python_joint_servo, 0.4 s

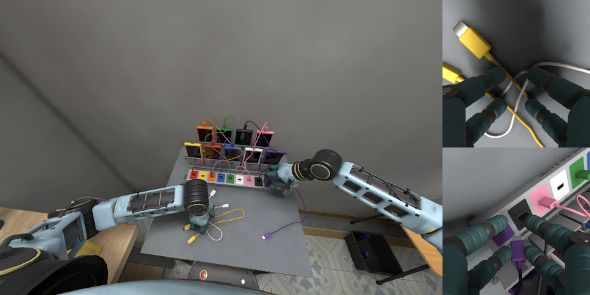R joints 46 61 -63 118 71 -60 -13, 450 -151 96, 23 41 -88, 39 79 47, 15, tips 19 -15 131, 19 16 131, -19 15 132, -19 -11 131. L joints 29 39 -68 127 41 -98 -117, 291 98 20, 0 0 -100, 98 -20 0, 20, tips 19 18 131, 19 -18 131, -19 -18 131, -19 18 131. Torso joints 746. Base. Camera 131 9 624, 66 8 -75, 13 -99 0
right.servo_j([0.800, 1.066, -1.103, 2.055, 1.232, -1.052, -0.219])
right.gripper.move(0.015)
right.move_thumb(0.019, -0.015, 0.131)
right.move_index(0.019, 0.016, 0.131)
right.move_middle(-0.019, 0.015, 0.132)
right.move_ring(-0.019, -0.011, 0.131)
left.servo_j([0.511, 0.677, -1.194, 2.212, 0.722, -1.714, -2.036])
left.gripper.move(0.020)
left.move_thumb(0.019, 0.018, 0.131)
left.move_index(0.019, -0.018, 0.131)
left.move_middle(-0.019, -0.018, 0.131)
left.move_ring(-0.019, 0.018, 0.131)
torso.move(0.746)
base.move(0.000, 0.000, 0.000)

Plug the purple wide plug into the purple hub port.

right.servo_j([0.918, 0.932, -1.259, 2.099, 0.901, -1.348, -0.406])
right.move_thumb(0.019, -0.016, 0.131)
right.move_middle(-0.020, -0.004, 0.124)
right.move_ring(-0.019, 0.005, 0.123)
left.servo_j([0.510, 0.677, -1.195, 2.212, 0.720, -1.712, -2.036])
left.gripper.move(0.019)
left.move_middle(-0.019, -0.019, 0.132)
left.move_ring(-0.019, 0.017, 0.131)
